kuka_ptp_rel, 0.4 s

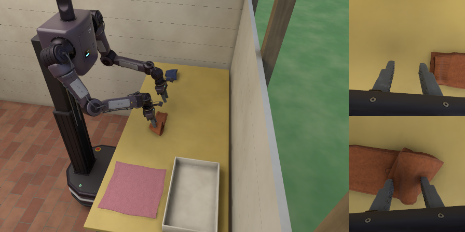R joints 25 6 -58 66 -20 -64 64, 484 15 47, 30 -3 -95, 19 -98 9, 45. L joints 3 13 -4 84 -30 -66 33, 517 235 89, 30 -2 -96, -6 -100 0, 40. Torso joints 930. Base. Camera 780 -1223 1280, -10 73 -68, 99 16 3

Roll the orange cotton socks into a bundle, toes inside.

R: PTP_REL {A1 -6.61, A2 4.92, A3 8.39, A4 13.65, A5 -2.21, A6 -8.28, A7 3.70}
L: PTP_REL {A1 -0.26, A2 1.58, A3 -9.60, A4 2.71, A5 6.44, A6 -1.82, A7 1.08}
L: GRIP(44.0)
